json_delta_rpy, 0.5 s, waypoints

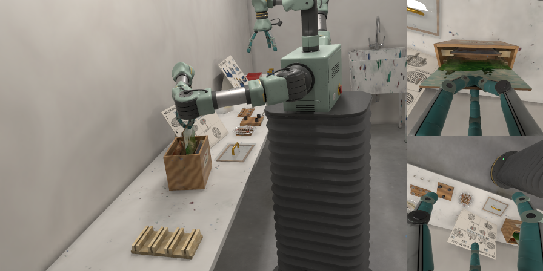R 371 -428 488, 0 0 -100, 0 100 0, 142, tips 0 -82 147, 71 41 147, -71 41 147. L 530 157 258, 5 0 -100, -77 64 -4, 0, tips 0 6 145, 5 -3 145, -10 -6 146. Base. Camera -354 1520 786, 48 -81 -34, -87 -47 -13

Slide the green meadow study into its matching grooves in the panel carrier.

{"right": {"position": {"x": 0.3, "y": 0.3, "z": 0.0}, "rotation": {"roll": -0.1, "pitch": -0.1, "yaw": 0.0}}, "left": {"position": {"x": 0.1, "y": 0.1, "z": -85.3}, "rotation": {"roll": 0.0, "pitch": -0.1, "yaw": 0.0}, "grip": 0.15, "thumb": {"thumb_x": 0.0, "thumb_y": -19.4, "thumb_z": -13.3}, "index": {"index_x": -25.5, "index_y": 13.8, "index_z": -21.5}, "middle": {"middle_x": 27.1, "middle_y": 16.3, "middle_z": -21.3}}}
